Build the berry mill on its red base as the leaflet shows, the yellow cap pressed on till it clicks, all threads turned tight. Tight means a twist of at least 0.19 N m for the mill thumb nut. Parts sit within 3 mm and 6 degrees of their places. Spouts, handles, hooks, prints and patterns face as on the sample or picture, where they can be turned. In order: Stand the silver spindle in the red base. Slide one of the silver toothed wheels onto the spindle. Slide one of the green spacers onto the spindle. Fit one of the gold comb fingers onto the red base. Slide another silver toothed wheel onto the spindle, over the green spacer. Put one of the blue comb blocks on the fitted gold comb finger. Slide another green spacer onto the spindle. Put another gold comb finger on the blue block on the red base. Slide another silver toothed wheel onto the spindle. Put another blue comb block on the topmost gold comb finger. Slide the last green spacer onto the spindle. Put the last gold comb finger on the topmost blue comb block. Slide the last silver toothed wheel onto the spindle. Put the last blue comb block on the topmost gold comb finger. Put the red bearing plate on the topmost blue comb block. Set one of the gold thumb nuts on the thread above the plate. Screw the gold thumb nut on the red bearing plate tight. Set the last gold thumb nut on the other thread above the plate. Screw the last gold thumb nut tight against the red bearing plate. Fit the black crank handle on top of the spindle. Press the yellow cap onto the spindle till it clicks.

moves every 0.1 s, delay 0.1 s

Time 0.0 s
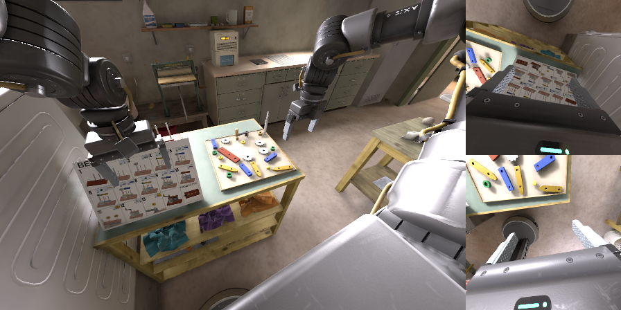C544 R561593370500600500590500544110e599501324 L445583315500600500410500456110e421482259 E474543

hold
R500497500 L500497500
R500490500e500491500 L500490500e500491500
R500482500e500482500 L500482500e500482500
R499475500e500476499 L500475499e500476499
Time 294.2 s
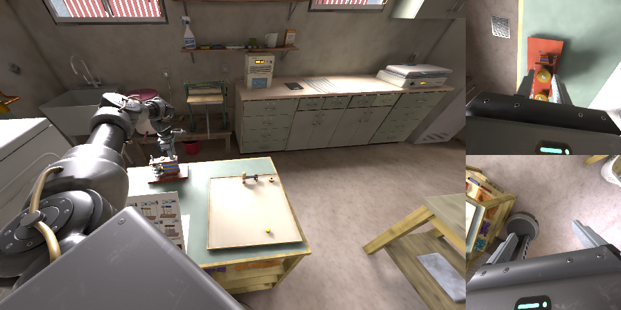C542 R653593242500600500582500442110e631501187 L418655417500600500507500400036e416561359 E535541

L520491500500497500500
L530495501500496500500
L533500501500496500500
L529503501500497500500
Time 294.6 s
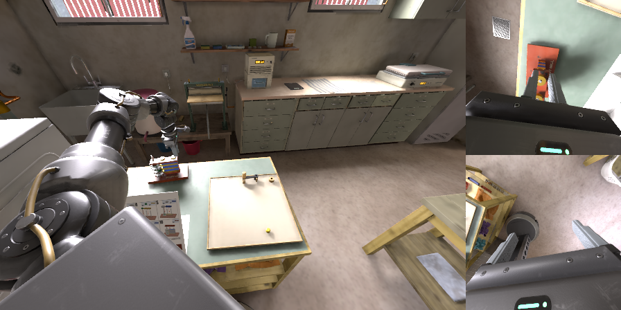C542 R653593242500600500582500442110e631501187 L425650417501600500510500401021e418558360 E535541

L521504500500498500500
L513504500500498500500
L505503500
hold
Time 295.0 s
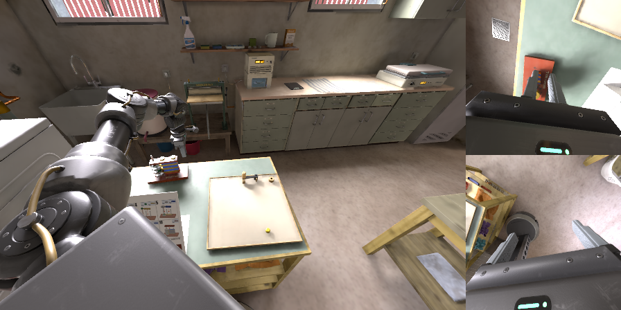C542 R653593242500600500582500442110e630501187 L434652417500600500514500401021e422559361 E535541

hold
hold
B500500495
B500500481
L502500500 B500500462
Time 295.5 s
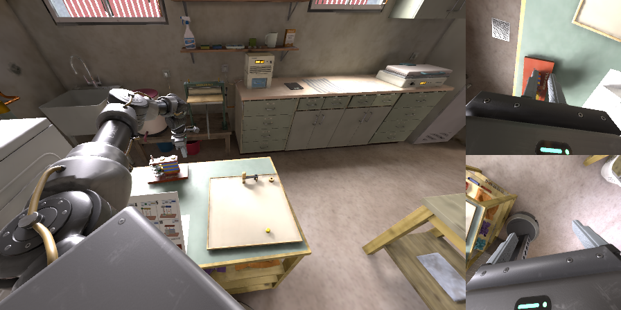C542 R653593242500600500582500442110e631501187 L435652417500600500514500401021e422559361 E535541

R502500498 B500500448
R503501497 L504498499 B500500448
B500500457
B500500476
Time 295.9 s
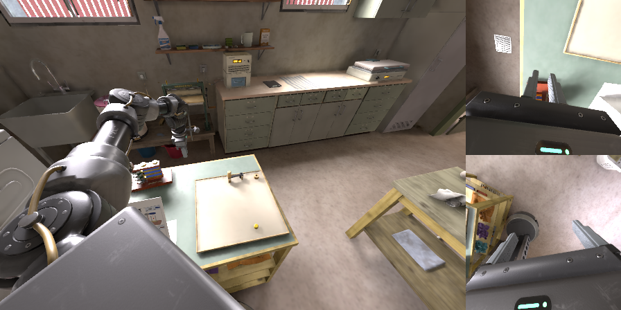C542 R653593242500600500582500442110e630501187 L436652417500600500514500401021e423559361 E535541

L495502501
R496498504 L494502501
hold
hold
